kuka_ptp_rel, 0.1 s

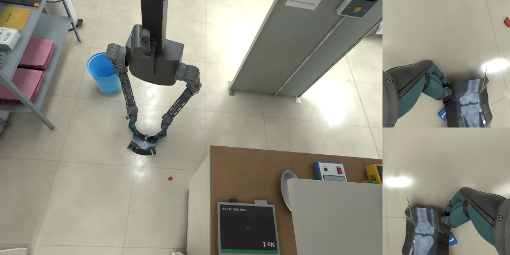R joints -28 11 -28 85 -20 -27 161, 264 -88 38, 59 65 -48, -1 -59 -81, 0, tips 15 40 124, 21 50 126, 5 49 125, -12 47 122. L joints -30 10 -26 85 -19 -25 158, 257 90 37, 59 -66 -47, 1 -58 82, 0, tips 16 -40 124, 21 -50 125, 5 -51 125, -12 -46 121. Torso joints 20. Base. Camera 975 282 1910, -43 4 -90, -21 97 15

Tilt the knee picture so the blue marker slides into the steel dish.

R: PTP_REL {A1 0.27, A2 0.02, A3 -0.06, A4 -0.08, A5 0.24, A6 -0.13, A7 -0.12}
R: GRIP(0.4)
L: PTP_REL {A1 0.31, A2 0.09, A3 -0.08, A4 -0.07, A5 0.32, A6 -0.14, A7 -0.11}
